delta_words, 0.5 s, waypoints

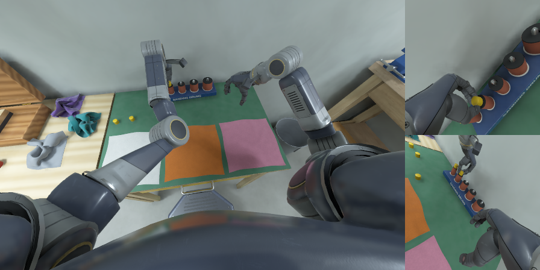R 140 432 432, 0 100 0, -61 0 79, 70, tips 15 4 125, 24 89 125, 6 89 125, -10 40 66, -22 39 59. L -181 480 581, -15 99 -5, -4 -6 -100, 10, tips 16 -33 124, 22 -61 125, 7 -54 123, -10 -43 56, -22 -41 51. Base. Head -8 61. Camera 1394, 0 87 49, 100 0 0

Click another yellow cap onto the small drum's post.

R away 1 open 1t500500500i500500500r500500500l500500500 L right 1 up 2 tipnear 1 close 10t501476490i499515494m499500500r500500500l501501501 B500500500
